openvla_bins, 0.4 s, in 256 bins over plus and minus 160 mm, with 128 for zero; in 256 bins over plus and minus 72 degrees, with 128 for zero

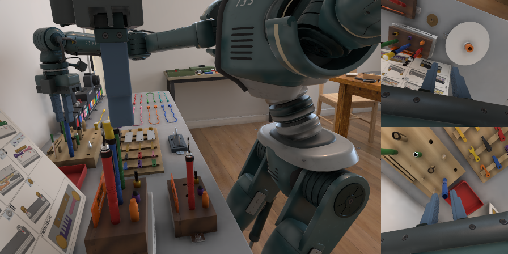R -352 -26 799, 5 95 31, 95 6 -32, 23. L -67 -18 275, 3 95 31, 24 30 -92, 27. Base. Camera 354, -5 -95 -30

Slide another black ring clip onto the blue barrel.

126 109 126 126 86 114 60 128 128 128 128 128 128 62 128 128 128
